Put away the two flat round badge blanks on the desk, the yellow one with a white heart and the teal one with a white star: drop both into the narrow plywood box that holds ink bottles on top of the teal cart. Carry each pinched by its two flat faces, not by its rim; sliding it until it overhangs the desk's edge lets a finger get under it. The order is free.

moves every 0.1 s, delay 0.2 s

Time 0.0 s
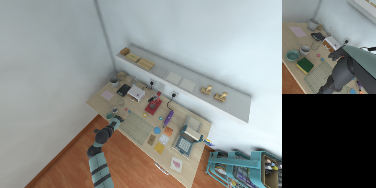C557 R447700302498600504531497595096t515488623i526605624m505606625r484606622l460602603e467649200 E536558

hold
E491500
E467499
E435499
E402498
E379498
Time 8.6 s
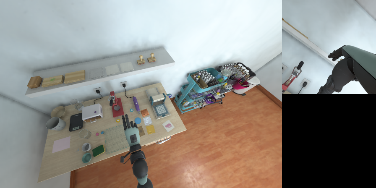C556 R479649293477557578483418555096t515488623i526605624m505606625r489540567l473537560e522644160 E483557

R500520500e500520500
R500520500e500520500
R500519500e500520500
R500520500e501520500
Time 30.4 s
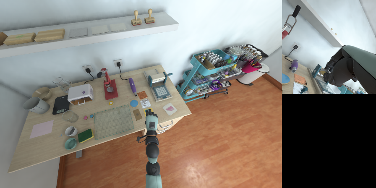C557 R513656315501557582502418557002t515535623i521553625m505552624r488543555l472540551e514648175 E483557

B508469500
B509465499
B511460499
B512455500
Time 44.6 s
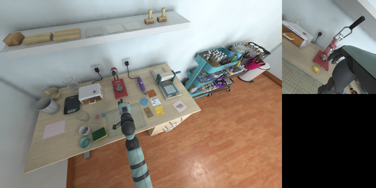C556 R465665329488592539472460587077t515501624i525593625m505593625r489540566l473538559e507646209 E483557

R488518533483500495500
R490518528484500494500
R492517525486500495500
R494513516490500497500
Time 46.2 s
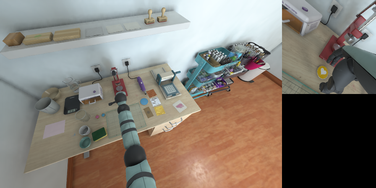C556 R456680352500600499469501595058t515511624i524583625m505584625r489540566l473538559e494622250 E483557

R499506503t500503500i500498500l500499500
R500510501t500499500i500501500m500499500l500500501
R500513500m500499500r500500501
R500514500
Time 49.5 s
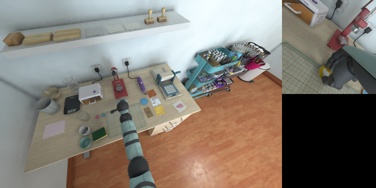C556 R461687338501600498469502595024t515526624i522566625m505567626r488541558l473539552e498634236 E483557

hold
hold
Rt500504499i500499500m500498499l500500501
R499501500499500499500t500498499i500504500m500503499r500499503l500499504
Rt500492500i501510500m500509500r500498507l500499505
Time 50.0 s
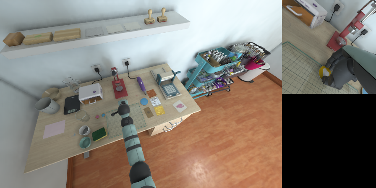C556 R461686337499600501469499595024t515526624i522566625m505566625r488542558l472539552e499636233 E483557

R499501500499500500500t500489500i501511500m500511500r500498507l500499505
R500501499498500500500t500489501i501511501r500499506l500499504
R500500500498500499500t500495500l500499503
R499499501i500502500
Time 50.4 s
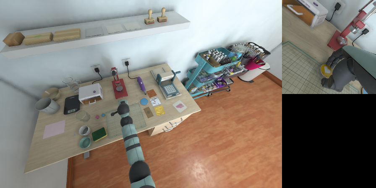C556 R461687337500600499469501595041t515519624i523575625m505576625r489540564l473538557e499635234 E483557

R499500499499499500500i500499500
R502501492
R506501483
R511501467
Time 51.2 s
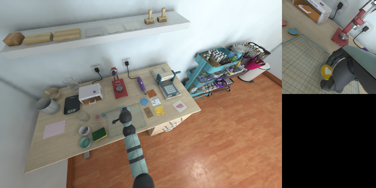C556 R466687320501600497469503595047t515516624i523578626m505578625r489540566l473537559e503642221 E483557

R516501452
R513501462
R509500474
R504500488
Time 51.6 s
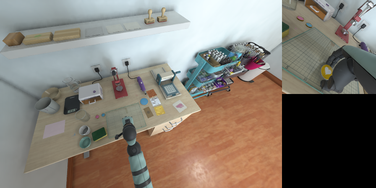C557 R473687298501600497469503595047t515516624i523578626m505578625r489540566l473537559e510648200 E483557

R501500497
hold
R500500500
R501501498
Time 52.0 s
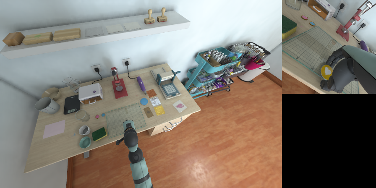C556 R475687293501600497468503595047t515516624i523578626m505578625r489540566l473537559e512649192 E483557

R503500492
R505500486500501499500
R506501482
R506501483
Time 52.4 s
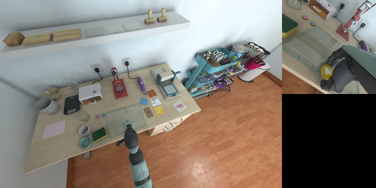C556 R476687291501600497469503595047t515516624i523578626m505578625r489540566l473537559e513649191 E483557

R506501486
R504501488
R503501491
R502501495
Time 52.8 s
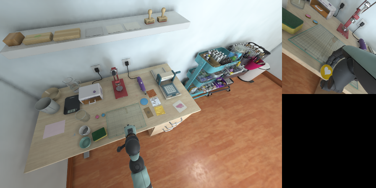C556 R478687284501600497469503595047t515516624i523578626m505578625r489540566l473537559e515649184 E483557

R501500498
R500499499500500501500
R501498499506500503500
R502497499513500504500
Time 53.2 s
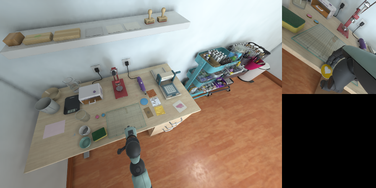C556 R479687282501600497469503595047t515516624i523578626m505578625r489540566l473537559e516649181 E483557

R501499496515500505500
R501501496516500505500
R502502496516500505500
R502504494516500506500
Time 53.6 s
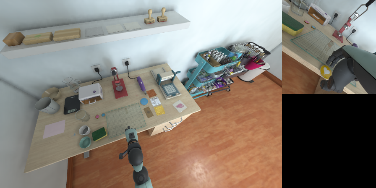C556 R479686282495599516470484594047t515516624i523578626m505578625r489540566l473537559e519648173 E483557

R501504495516500506500
R501504495516500505500
R501504497516500505500
R501504497516500506500
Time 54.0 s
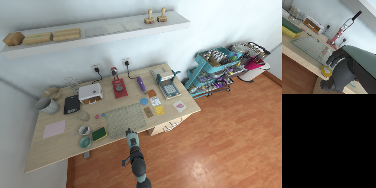C556 R480688280487591539472459587047t515516624i523578626m505578625r489540566l473537559e523645161 E483557

R501503498516500506500
R501504498516500505500
R500504500516500505500
R500503500516500505500
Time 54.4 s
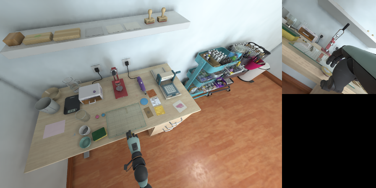C556 R480689280480578560476437574047t515516624i523578626m505578625r489540566l473537559e525643155 E483557

R500503500516500506500
R500504500515500505500
R500502500509500503500
R500500500503500501500
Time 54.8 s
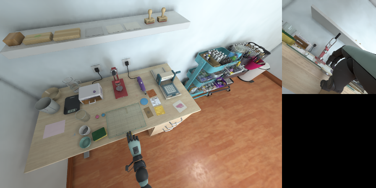C556 R480690280475559577482419556047t515516624i523578626m505578625r489540566l473537559e524644157 E483557

hold
hold
Rt500501500i500498500m500498500
Rt500505500i500495500m500495500
Ri500495500
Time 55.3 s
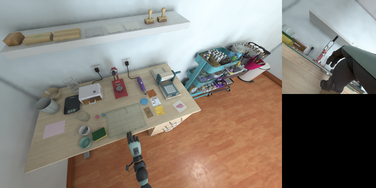C556 R480690280474555580483416552047t515516624i523578626m505578625r489540566l473537559e524644159 E483557

Ri499495500m500495500
Rt500503500i499494500m500495500
Rt500503500i499494500m500495500
Rt500503500i499494500m500495500
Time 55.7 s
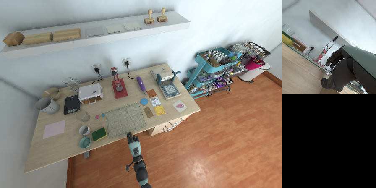C556 R480690280474555580483416552037t515520624i523572626m505572625r489540566l473537559e524644159 E483557

Rt500503500i499494500m500495500
Rt500504500i499494500m500495500
Ri499494500m500495500
Rt500504500i499494500m500495500
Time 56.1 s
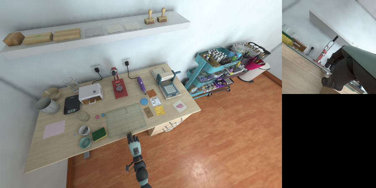C556 R480690280474555580483416552026t515524624i522564626m505566625r489540566l473537559e524644159 E483557

Rt500504500i499494499m500495500
Rt500504500i499494499m500495500
Rt500504500i499494500m500495500
Rt500504500m500495500
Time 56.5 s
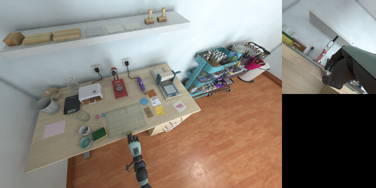C556 R480690280474555580483416552015t515528624i521557625m505560625r489540566l473537559e524644159 E483557

Rt500504500i500501500m500495500
Rt499500500m500495500
Rt500502499i500495498m500499499
Rt500507498i499492498m500497497r500500498l500500499
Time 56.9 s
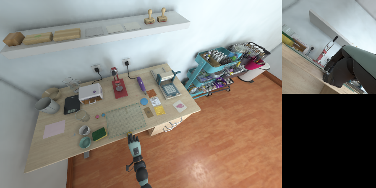C556 R480690280474555580483416552008t515531624i521555626m505555626r489540566l473537559e524644159 E483557

Rt501512497i499491498m500495497r500500497l500500497
R500499500
R500494499r500500497
R501488498499500500500i499492497r500500497l500500498
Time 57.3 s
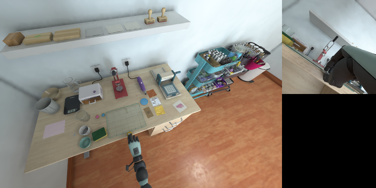C556 R480690280474554580483416552006t515532624i521553626m505554625r489540564l473537558e524644159 E483557

R503482499498501500500m500496498l500500498
R505477503t501510497i499492497m500495498r500500497l500500498
R508468510499503499500l500500498
R513462516499505499500m500496498r500501497l500501498
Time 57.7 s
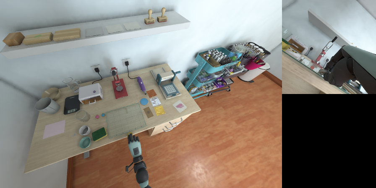C556 R480683280475556579483417553002t515535624i521551625m505553625r489540561l473537555e525643156 E483557

R519464521499506500500
R523470525500507500500
R526477529500508500500t502509497r500501498l500501498
R529482531500509500500
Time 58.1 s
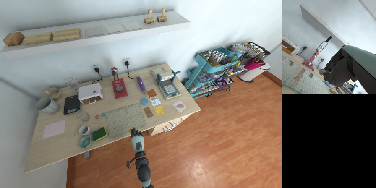C556 R488668288481557580487418556002t515535624i521551625m505552624r488541558l473538553e522643154 E483557

R530485532500510500500
R530487532501510500500i499492497r500502499l500501499
R531487532501509500500
R529488530500508500500
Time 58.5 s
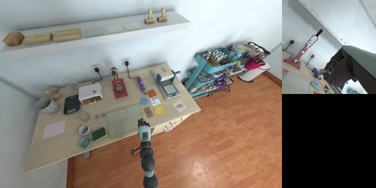C556 R501660302493557582495418557002t515535623i521551625m505552624r488542556l472539551e516645161 E483557

R517493518500505500500
R505498505500502500500
hold
hold
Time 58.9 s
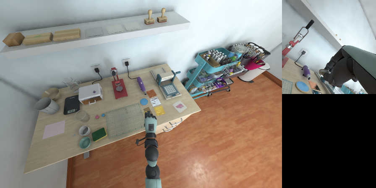C556 R511656312500557582501418557002t515535623i521551626m505552624r488543556l472540551e514648171 E483557

hold
B501497500
B502492500
R501499501 B503487500
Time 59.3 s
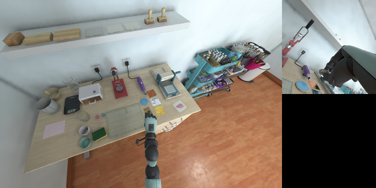C556 R511656312500557582501418557002t515535623i521551626m505552624r488543556l472540551e514648171 E483557

Rm500497499 B505481500
B506476500
B508471500
B509466500
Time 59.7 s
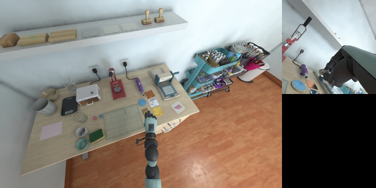C556 R511656312500557582501418557002t515535623i521551626m505552625r488543556l472540551e513648171 E483557

B510462501
B511458501
B512453500
B513449500
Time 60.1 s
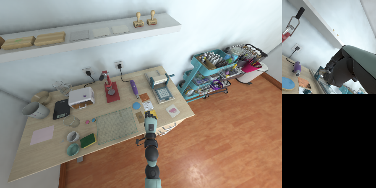C556 R511656312500557582501418557002t515535623i521551626m505552625r488543556l472540551e512648170 E483557

B514446500
B515443500
B516440501
B516437501
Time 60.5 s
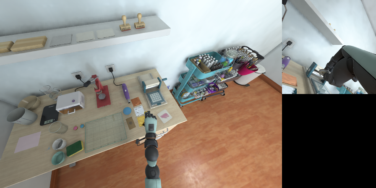C556 R511656312500557582501418557002t515535623i521551626m505552625r488543556l472540551e511648170 E483557

B516435500
B517433500
B518432500
Rt501509498i499491497 B518431501
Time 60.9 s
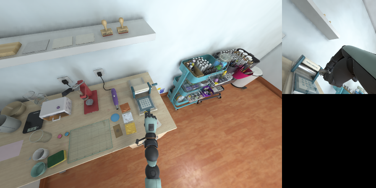C556 R511656312500557582501418557002t515535623i521551626m505552625r488543556l472540551e511648170 E483557

B518431501
B518431500
B518431500
B518431501
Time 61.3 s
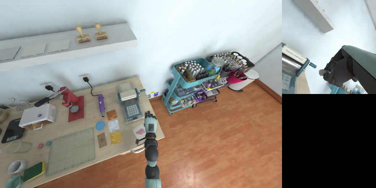C556 R511656312500557582501418557002t515534624i521551626m505552625r488543556l472540551e511648169 E483557

B518433501
B517435500
B516436500
B516438500
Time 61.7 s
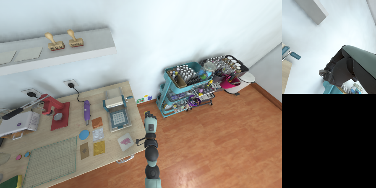C556 R511656312500557582501418557002t515534624i521550626m505552625r488543556l472540551e511648169 E483557

B515441500
B514445501
B514449501
B513452500
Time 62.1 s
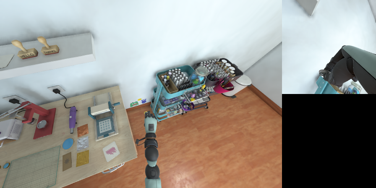C556 R511656312500557582501418557002t515534624i521550626m505552625r488543556l472540551e511648170 E483557

B511456500
B510460500
B509464500
B508469500
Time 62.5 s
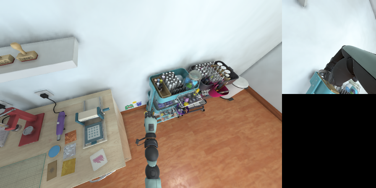C556 R511656312500557582501418557002t515534624i521550626m505552625r488543556l472540551e512648170 E483557

B507474500
Rt502509497m500498499 B506480500
B504485500
B502490501
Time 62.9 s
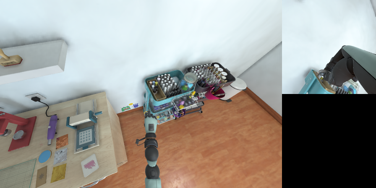C556 R511656312500557582501418557002t515534624i521550626m505552625r488543556l472540551e513648171 E483557

B501495501
hold
hold
hold
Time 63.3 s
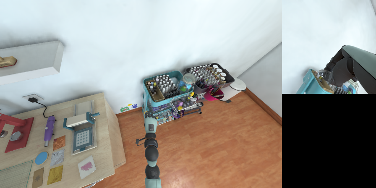C556 R511656312500557582501418557002t515534624i521550626m505552625r488543556l472540551e514648171 E483557

hold
R510501518498502500500
R521501535495504500500
R526500544495504500500
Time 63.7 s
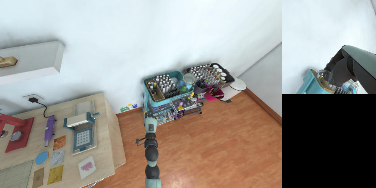C557 R512657312501558582501418558002t515534624i521550626m505552625r488543556l472540551e514648172 E483557

R525501540495504501500
R524502538494504501500
R524501540494504500500
R524501541495504500500
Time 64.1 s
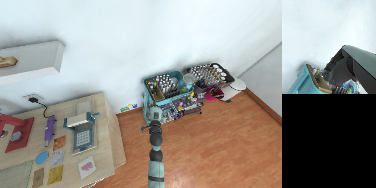C556 R523657330505564577505423563002t515534624i521550626m505552625r488543556l472540551e514649189 E483557

R523502540495504500500
R523506539494505500500
R521510537494504500500
R514514527494502501500
